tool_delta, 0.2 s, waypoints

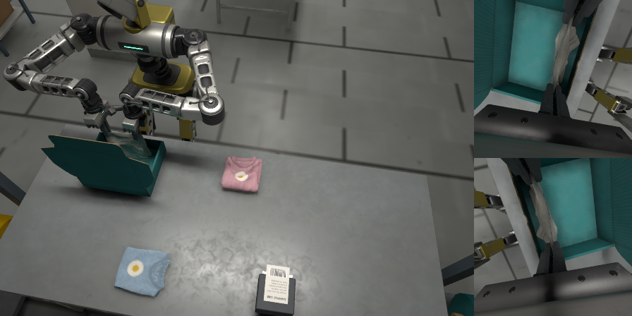R -514 1060 796, 8 98 -16, -19 -14 -97, 3. L -394 1060 777, -13 98 -12, 15 14 98, 3. Base. Camera 1207, 0 84 54, 100 0 0

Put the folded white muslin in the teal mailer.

R498509512498500500503 L497492512502500500497 B500500500
